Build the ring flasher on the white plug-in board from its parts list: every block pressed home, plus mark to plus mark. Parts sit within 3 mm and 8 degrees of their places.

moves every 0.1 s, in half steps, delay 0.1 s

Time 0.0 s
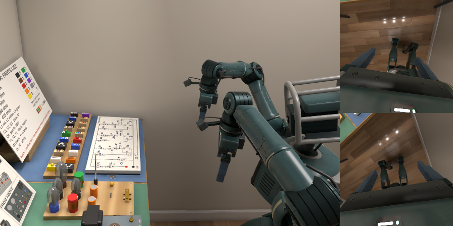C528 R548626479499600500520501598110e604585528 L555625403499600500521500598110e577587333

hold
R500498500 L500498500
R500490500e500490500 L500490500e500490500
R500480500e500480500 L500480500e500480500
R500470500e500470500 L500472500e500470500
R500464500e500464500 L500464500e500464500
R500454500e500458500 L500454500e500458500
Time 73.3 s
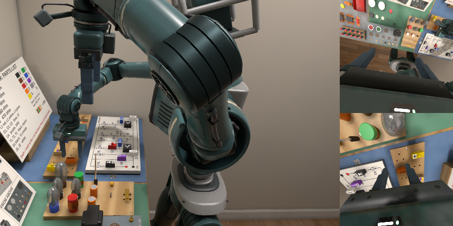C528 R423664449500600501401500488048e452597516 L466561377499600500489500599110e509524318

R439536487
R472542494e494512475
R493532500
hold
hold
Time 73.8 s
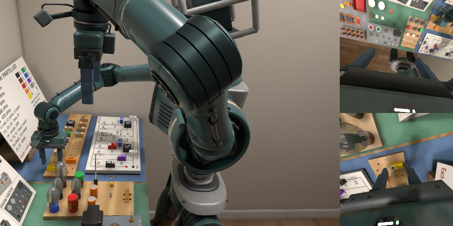C528 R408672446500600500401500488048e448600506 L466561377499600500489500599110e509524318

hold
R500520500
R500538500
R502536499
R500520500498500501460
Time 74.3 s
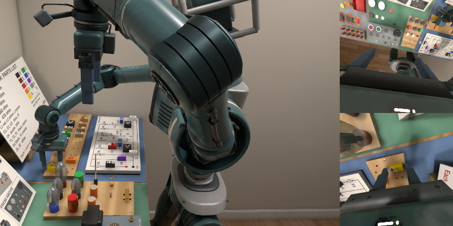C528 R408676446500600501401500488048e449602506 L466561377499600500489500599110e509524318

R500508500498500501460
R501502502500500500460
R500498500500500500461
hold
hold
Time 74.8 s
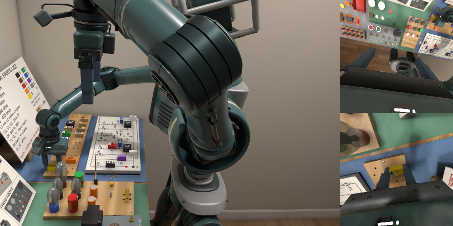C528 R408678446499600500401499488035e449603505 L466561377499600500489500599110e509524318

R500494500
R500466500
R501434502500504500500
R511416517500522500500
R523420535502544499500
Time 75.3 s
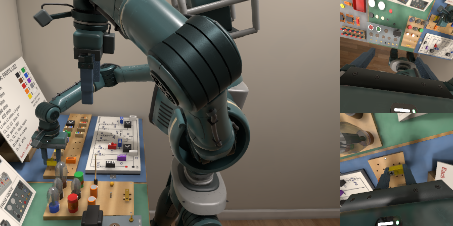C528 R409669446499600500400499491035e449600507 L466561377499600500489500599110e509524318

R538448559502568499500e524470568
R549478573500588500500
R556494580500600500500
R559500584502606499500
R557500585502610499500
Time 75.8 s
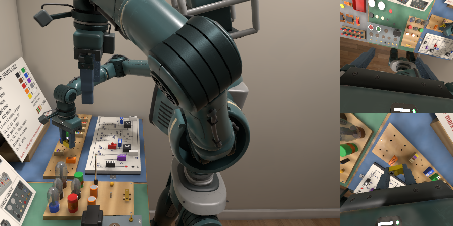C528 R420660463499600501419498558035e456595525 L466561377499600500489500599110e509524318

R556500583500612500500
R556500583500614500500
R557500582500616500500e578482566
R556500580500614500500e577474557
R556500580500614500500
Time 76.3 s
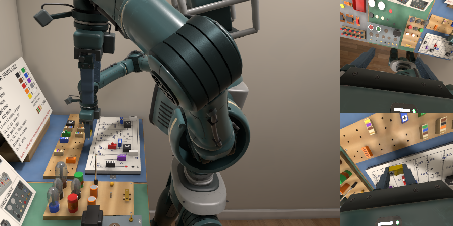C528 R435660485499600501507499600035e475593544 L466561377499600500489500599110e509524318

R555502581500612500500
R555502581500608500500
R555504581500604500500
R552508574498598501500
R541524559498584501500
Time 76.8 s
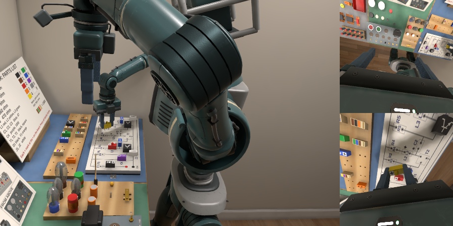C528 R450661508499600501590500543035e502582557 L466561377499600500489500599110e509524318

R531538544500570500500
R516548525500542500500
R505548508
R500532500
hold
